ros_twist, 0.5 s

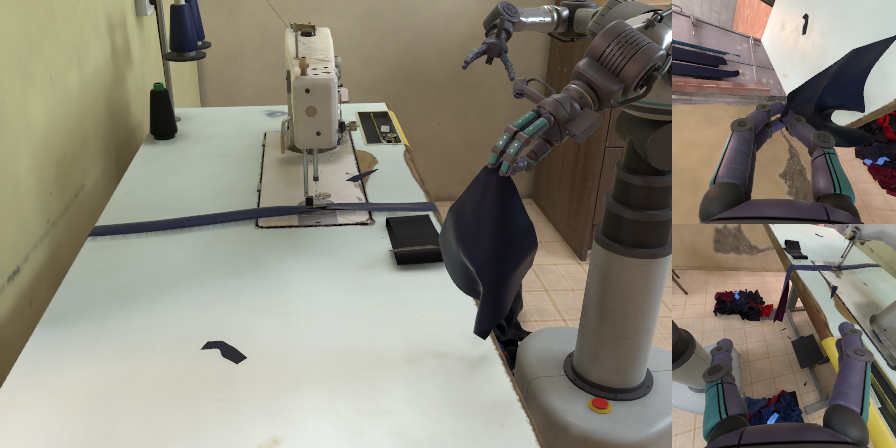R 269 -194 896, 34 83 -44, 93 -24 26, 83, tips 0 -50 96, 8 49 97, -8 49 97. L 457 556 975, 77 32 -55, -40 -42 -81, 0, tips 0 3 97, 8 -6 98, -8 -3 97. Camera 668 1215 1232, -5 -90 -43, -100 6 -1

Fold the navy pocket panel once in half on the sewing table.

right_twist: {linear: {x: 0.000, y: 0.000, z: 0.000}, angular: {x: 0.00, y: 0.00, z: 0.00}}
right_gripper: {position: 0.083}
right_thumb: {thumb_x: 0.000, thumb_y: 0.000, thumb_z: 0.000}
right_index: {index_x: 0.000, index_y: 0.000, index_z: 0.000}
right_middle: {middle_x: 0.000, middle_y: 0.000, middle_z: 0.000}
left_twist: {linear: {x: 0.011, y: -0.035, z: -0.094}, angular: {x: 0.15, y: -0.28, z: -0.30}}
left_gripper: {position: 0.000}
left_thumb: {thumb_x: 0.000, thumb_y: 0.000, thumb_z: 0.000}
left_index: {index_x: 0.000, index_y: 0.000, index_z: 0.000}
left_middle: {middle_x: 0.000, middle_y: 0.000, middle_z: 0.000}
